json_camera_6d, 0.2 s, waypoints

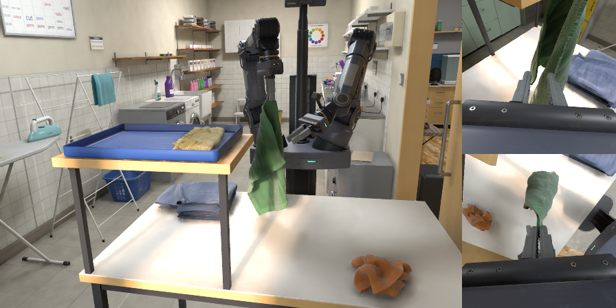R 136 -194 1251, 8 98 20, -29 -17 94, 3. L 214 -52 1279, -81 56 -19, -37 -23 90, 24. Base. Camera 1415, -3 -96 -27
{"right": {"position": [0.136, -0.194, 1.251], "rotation": [-0.954, 0.136, -0.268, -0.289, -0.169, 0.942], "gripper": 0.003}, "left": {"position": [0.214, -0.052, 1.279], "rotation": [-0.462, -0.794, -0.396, -0.371, -0.232, 0.899], "gripper": 0.024}, "base": [0.000, 0.000, 0.000]}

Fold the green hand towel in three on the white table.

{"right": {"position": [0.137, -0.194, 1.251], "rotation": [-0.954, 0.136, -0.267, -0.288, -0.169, 0.943], "gripper": 0.004}, "left": {"position": [0.215, -0.052, 1.279], "rotation": [-0.462, -0.794, -0.396, -0.371, -0.232, 0.899], "gripper": 0.024}, "base": [0.000, 0.000, 0.000]}
